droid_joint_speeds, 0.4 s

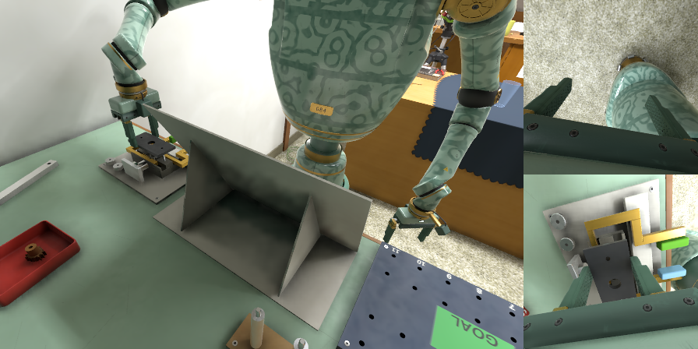R joints 37 75 -54 109 96 -89 -23, 368 -415 889, 0 0 -100, -99 16 0, 57. L joints -33 25 -12 87 30 -52 57, 79 333 587, 0 0 -100, 51 -86 0, 110. Torso joints 382. Base. Camera 818 139 1277, -72 -32 -61, -44 90 4

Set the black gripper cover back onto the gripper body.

[-0.03, -0.03, -0.01, -0.04, -0.05, 0.04, -0.03, 0.57, 0.00, 0.00, 0.00, 0.00, 0.00, 0.00, 0.00, 0.00, 0.000, 0.000, 0.000, 0.000]
